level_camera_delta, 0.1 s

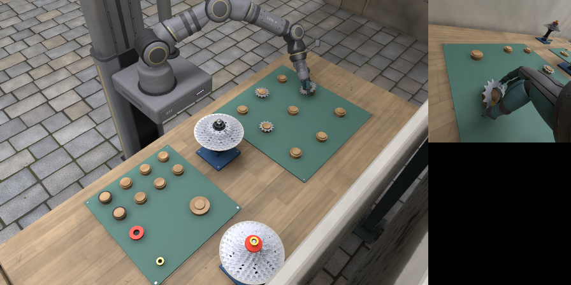R 381 864 1015, 44 90 0, -16 7 -99, 44, tips 13 0 105, 12 77 106, 5 37 58. Base. Camera 892, 1 77 64, 100 -1 0

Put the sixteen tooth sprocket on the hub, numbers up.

R500484501500500500485t500504500i500496500m500500500 B500500500
